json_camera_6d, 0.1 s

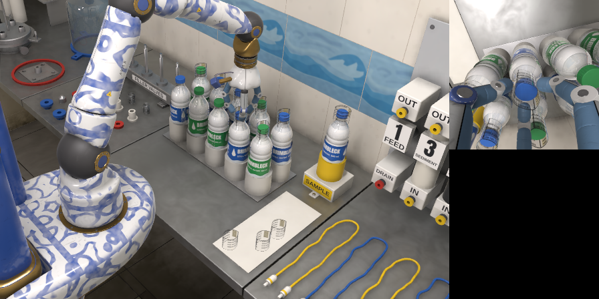R 46 -106 1413, -5 78 62, -3 -62 78, 34, tips 0 -25 147, 23 13 146, -21 12 147. Base. Camera 1027, 4 -78 -62
{"arm": {"position": [0.046, -0.106, 1.413], "rotation": [-0.998, -0.019, -0.053, -0.029, -0.621, 0.783], "gripper": 0.034, "thumb": [0.000, -0.025, 0.147], "index": [0.023, 0.013, 0.146], "middle": [-0.021, 0.012, 0.147]}, "base": [0.000, 0.000, 0.000]}

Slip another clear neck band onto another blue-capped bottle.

{"arm": {"position": [0.047, -0.113, 1.408], "rotation": [-0.998, -0.019, -0.052, -0.029, -0.621, 0.783], "gripper": 0.038, "thumb": [0.000, -0.027, 0.147], "index": [0.025, 0.014, 0.146], "middle": [-0.023, 0.013, 0.147]}, "base": [0.000, 0.000, 0.000]}
